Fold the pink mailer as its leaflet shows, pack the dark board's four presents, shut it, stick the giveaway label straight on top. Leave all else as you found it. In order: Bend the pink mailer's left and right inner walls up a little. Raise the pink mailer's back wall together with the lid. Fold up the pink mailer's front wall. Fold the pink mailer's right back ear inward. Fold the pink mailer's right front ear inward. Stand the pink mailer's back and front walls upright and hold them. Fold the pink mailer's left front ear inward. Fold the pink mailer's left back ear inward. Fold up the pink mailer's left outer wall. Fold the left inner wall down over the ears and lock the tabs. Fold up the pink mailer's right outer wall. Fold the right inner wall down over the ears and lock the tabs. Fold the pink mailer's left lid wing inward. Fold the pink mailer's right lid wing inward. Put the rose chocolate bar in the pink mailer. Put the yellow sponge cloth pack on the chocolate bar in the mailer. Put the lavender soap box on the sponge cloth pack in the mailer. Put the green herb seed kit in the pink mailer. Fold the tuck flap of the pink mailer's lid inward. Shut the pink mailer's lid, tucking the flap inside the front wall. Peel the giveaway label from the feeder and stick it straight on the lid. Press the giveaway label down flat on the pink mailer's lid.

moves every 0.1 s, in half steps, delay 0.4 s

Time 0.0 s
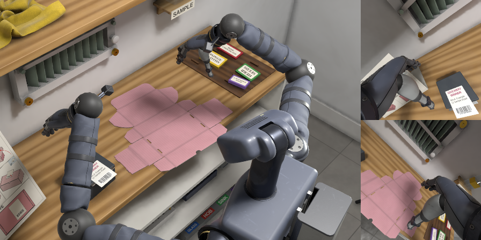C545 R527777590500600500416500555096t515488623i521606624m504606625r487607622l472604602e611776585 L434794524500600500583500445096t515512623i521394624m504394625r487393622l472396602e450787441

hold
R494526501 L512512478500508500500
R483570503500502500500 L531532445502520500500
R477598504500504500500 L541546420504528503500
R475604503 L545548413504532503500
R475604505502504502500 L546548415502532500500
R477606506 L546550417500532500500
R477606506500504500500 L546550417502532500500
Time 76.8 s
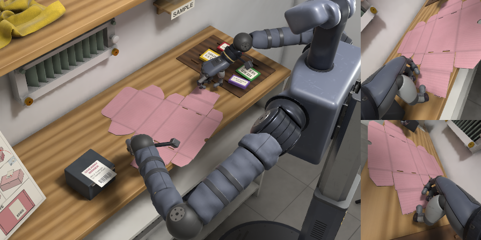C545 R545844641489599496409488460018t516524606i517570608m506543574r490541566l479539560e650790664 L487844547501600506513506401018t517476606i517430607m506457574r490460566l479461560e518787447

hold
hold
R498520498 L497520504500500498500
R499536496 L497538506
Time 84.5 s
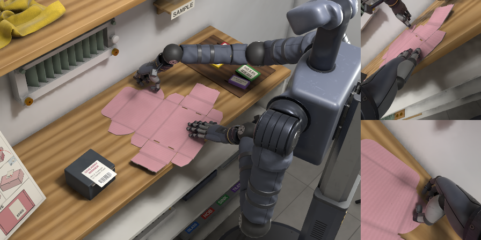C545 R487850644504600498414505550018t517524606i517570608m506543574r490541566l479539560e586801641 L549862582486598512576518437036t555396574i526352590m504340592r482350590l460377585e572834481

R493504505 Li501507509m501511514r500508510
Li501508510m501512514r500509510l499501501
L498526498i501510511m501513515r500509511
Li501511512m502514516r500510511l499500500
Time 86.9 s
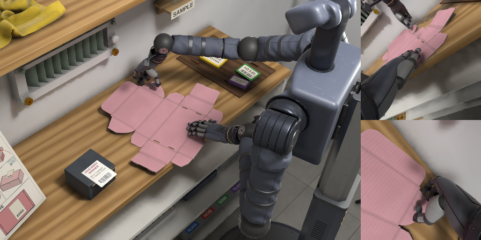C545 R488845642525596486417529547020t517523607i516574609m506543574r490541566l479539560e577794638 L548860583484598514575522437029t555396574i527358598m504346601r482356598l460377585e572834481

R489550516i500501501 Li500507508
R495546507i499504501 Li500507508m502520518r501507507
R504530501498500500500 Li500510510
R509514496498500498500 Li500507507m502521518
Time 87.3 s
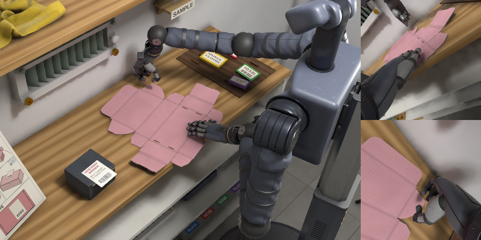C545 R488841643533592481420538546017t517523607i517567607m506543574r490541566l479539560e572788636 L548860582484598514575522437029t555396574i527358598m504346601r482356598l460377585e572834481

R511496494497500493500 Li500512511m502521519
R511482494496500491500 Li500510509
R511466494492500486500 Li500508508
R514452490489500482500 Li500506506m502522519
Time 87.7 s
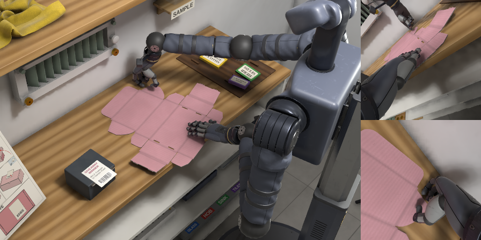C545 R488850644533592481420538546018t517523607i517569607m506543574r490541566l479539560e570789633 L548861582484598514575521437030t555396574i527357598m504346601r482356598l460377585e572834481

R517438487488500479500 Li500506506
R521434484489500482500e492468513 Li500506506r500506506
R517450487492500486500
R509480496 Li500506506
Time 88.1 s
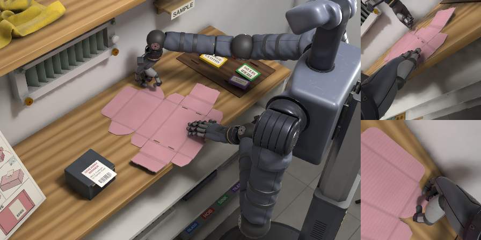C545 R491846642539589478422545544018t517523607i517570607m506543574r490541566l479539560e570788634 L548860583484598514575521437030t555396574i527358598m504346601r482356598l460377585e572834481

R500498500 Lm502523520
Li500506505
hold
Lm502524520r501506506
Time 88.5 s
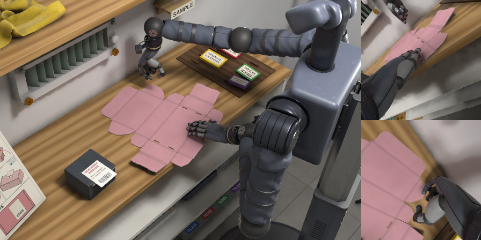C545 R496833639549582472429557541018t517523607i517570607m506543574r490541566l479539560e569782636 L548861582484598514575521437030t555396574i527357597m504346601r482356598l460377585e572834481

hold
R498504502 Li500505505
Lm502525521
hold
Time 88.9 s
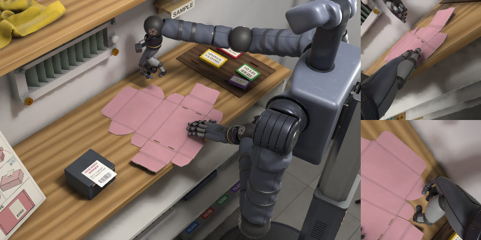C545 R496832638550582471429558540018t517523607i517570607m506543574r490541566l479539560e568782636 L548861582484598514575521437030t555396574i527357597m504345601r482356598l460377585e572834481

R497504504
Lm502526521r501505506
R493506503502500502500 Li500504506
R484520509508500514500
R474534518515500527500 Li500506507m503526522
R469540523518500532500 Li500505506m502527522
R469542523518500532500 Li500505505r500505505
R474544518518500534500 Li500505506
R479548514518500534500 Li500505505
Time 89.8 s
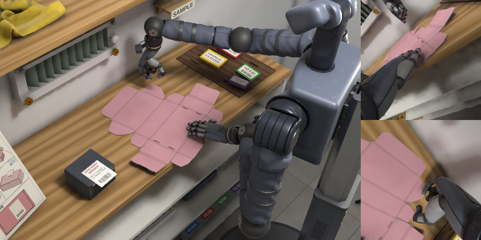C545 R494835639545586475425551543018t517523607i517570607m506543574r490541566l479539560e571786637 L548861582484598514575521437030t555396574i527356597m504346600r482355598l460377585e572834481

R486550512518500534500 Lm503528522
R493550507515500529500 Lr501505505
R498542500509500518500 Li500504504m503528522
R501530496
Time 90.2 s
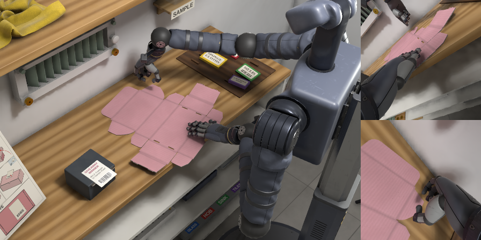C545 R487844644522597488416525548018t517523607i517570607m506543574r490541566l479539560e579795639 L548861582484598514575521437030t555396574i527357598m504346601r482355598l460377585e572834481

R505516495 Li501504503
R510512492 Li501504502r501504504
R510510490i500500501 Li500503501
R510510492t501498501 Li500502501m502527522
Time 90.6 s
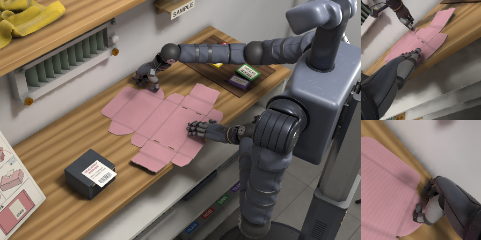C545 R486852645505600497413506549018t517523607i517570607m506543574r490541566l479539560e585801640 L548860583484598514575522437029t555396574i526358599m504346601r482356598l460377585e572834480

R507510495 Li500503502
Li500503502r500504505
Rt500503499i500496499r500500499
R502512498t500507498i501492497m500500497r500500497l500500498
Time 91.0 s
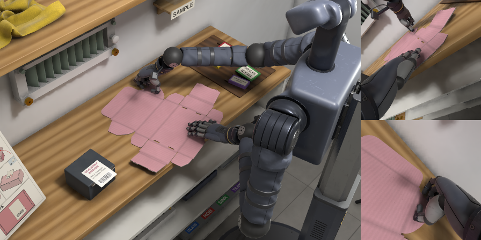C545 R487853643504600497413505549017t516525606i517571607m506543574r490541566l479539560e587802640 L548861582484598514575521437030t555396574i527357597m504346601r483356598l460377585e571834481

R502510498499500496500t501512497i502487496l501500497 Li500502502
R500506498496500491500t501512496i502485494m500500497r500500497 Li500503503
R500500498492500486500t501509497i503484494m500500497r500500497l501501497 Li500502502
R503494496491500484500t500504499i502486495m500500497r500500497 Li500503504
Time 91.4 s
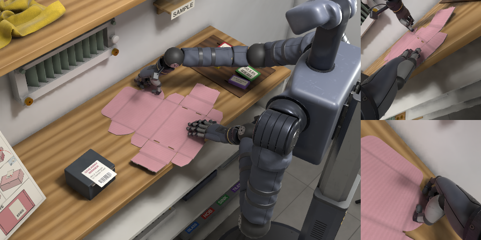C545 R488853643504600498413504550018t517525606i516573608m506543574r490541566l479539560e588803640 L548861582484598514575521437030t555396574i527357596m504345600r482355597l460377585e572834481

R503488496491498482500t499487504i500500501m500500504r500500502l500500502 Li500501503
R503486494490498480500r500500505l500499503 Li500503504
R501486494491498484500 Li500503505
R498492498494500491500t500495501l500500502 Lm503529523
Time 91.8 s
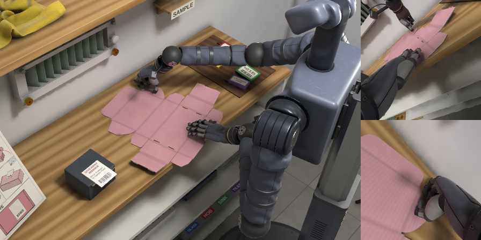C545 R487852643509599495414511550004t518538602i517570607m506544570r490541562l479540556e584800639 L548861582484598514575521437030t555396574i527358596m504345600r482355597l460377585e572834480

Ri501496499
Ri501495498 Li500503503
R498502502500500500500i501494498 L498502502500500500500i500502502r501505505
hold
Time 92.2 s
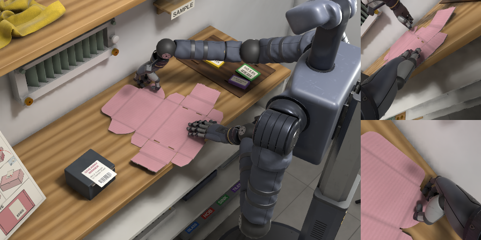C545 R488849643519598489415522549018t517525606i516573609m506543574r490540566l479539558e580797639 L548861582484598514575521437030t555396574i527357597m504345600r482355597l460377585e572834480

Ri501498500 Li500499499m501524517r501500500
Ri500501500 Li500498498m501517512r499496496
Lm500516512
L503518496490500488500m500514511r499497497
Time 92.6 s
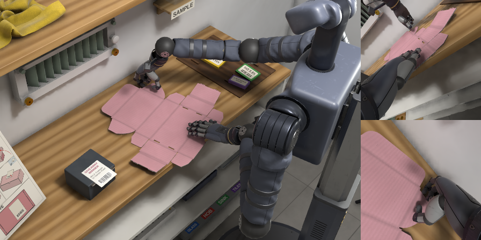C545 R488849643521597488416524549019t517523606i517571608m506543574r490541566l479539559e580797638 L548860583481597517574526438027t555396574i527358599m505351606r483358601l460377585e572834479

R500500500 L505538493480500478500m500514510
R501496496 L508556489471500468500m500514510
R498500498498500498500 L506554489473502471500m500517514
R495506503 L501548492478502476500i500501501m500521520
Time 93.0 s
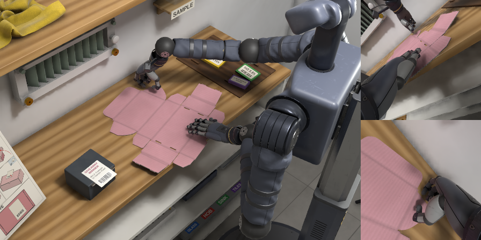C545 R488849643520597488416524549018t517524606i517569607m506543574r490541566l479539559e580796638 L548859583480596517574526438026t555396574i527357597m506355610r482356599l460377585e572834480

Lm500521522r501504505
Li501504505m500523523r501505506
Lm500524524r501507507
Li501505506m500527526r501507508
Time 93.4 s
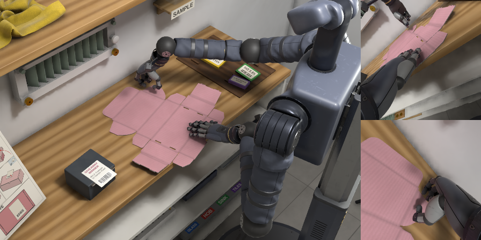C545 R489847641521597488416524549018t517524606i517569607m506543574r490541566l479539559e580796638 L550861582487598511575517437034t555396574i526353593m505342596r482351593l460377585e572834482

Li501506507m500528526r501506507
R493506507 Li501506508m501529527r502506507
Li501508510r502506507
Li501508509m501529526r502506508
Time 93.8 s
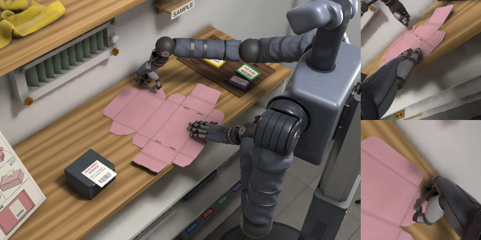C545 R489848642521597488416524549018t517524606i517569607m506543574r490541566l479539559e579796638 L550861582487598512575518437035t555396574i526352591m504341594r481351591l460377585e573834481

Li502507508m500530526r502507509
Li502508509m500530526
Li501509510r502509510e468502520
Li501510510r502510511e429498521
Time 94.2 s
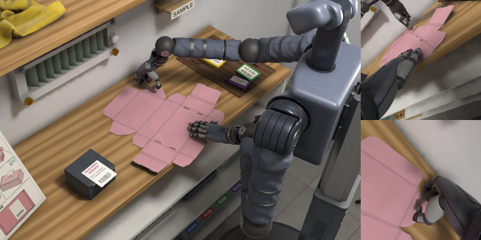C545 R489848642521597488416524549018t517524606i517569607m506543574r490541566l479539559e579796638 L550861582486598512575518437034t555396574i526353593m504342596r482352592l460377585e573834481

L499546494i501510510e404490523
Li501510510m500529525r502510511e400484526
Li501510510r502510511e401478530
Li501510510m500529524r502510511e404474533
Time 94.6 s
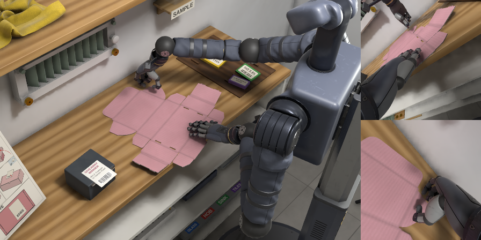C545 R489848642521597488416524549018t517524606i517569607m506543574r490541566l479539559e579796638 L549861582486598513575519437032t555396574i527354594m505343597r482353594l460377585e571834481

Lr502511511e408470536
Li501510511r502510510e413466539
Le417460540
Lm500528524r502512512e423456543
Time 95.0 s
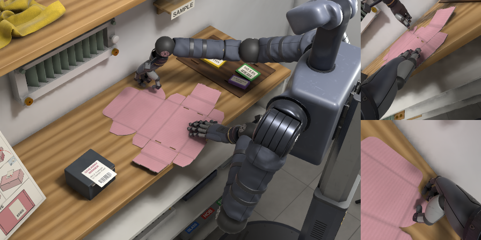C545 R489848642521597488416524549018t517524606i517569607m506543574r490541566l479539559e579796638 L549861582486598513575520437031t555396574i527356596m505344599r482354596l460377585e552831483

Le427454543
Li502511511e432450546
Lr503513513e441450544
Li502512511
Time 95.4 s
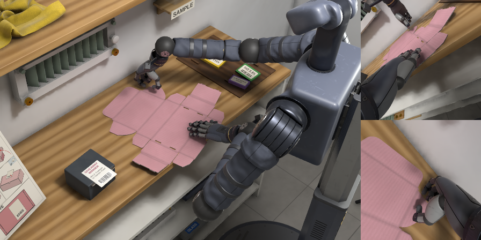C545 R489848642521597488416524549018t517524606i517569607m506543574r490541566l479539559e579796638 L549861582486598513576519438032t555396574i527355596m504344598r482354596l460377585e535824490

Li501511511r503514513
Li501512511r502514513
Lm499529524r502514513
Li501512511r502514513
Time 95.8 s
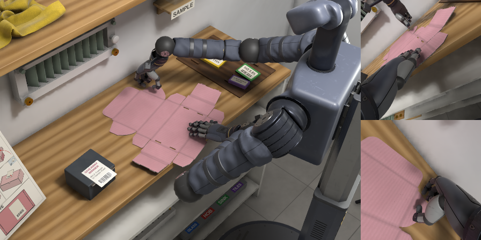C545 R489848642521597488416524549018t517524606i517569607m506543574r490541566l479539559e579796638 L549861582486598514576520438032t555396574i527355596m505344598r482354596l460377585e521815499

L500546490i501512511r502514513
L500540492i501512512r502514514
L499532494i501511511m499528523e489490504
L499528496476502475500e489488506
R495504507498500498500 L499524496i500509508
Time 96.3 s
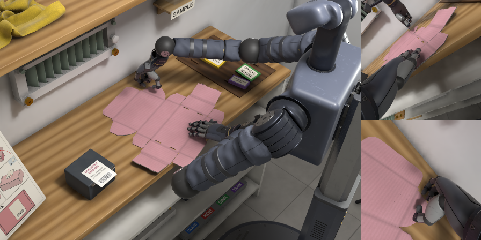C545 R489848642521597488416524549018t517524606i517569607m506543574r490541566l479539559e579796638 L549861582485598514576520438030t555396574i527357597m505345600r483355597l460377585e520814500

R494500513497500493500 L499520496r502511510
R491498517494500489500 L498518498i500507506m499523518r502508507
R491498517494500489500 L498514498
R494500513494498491500 L499506496483500481500i500505505r502505504
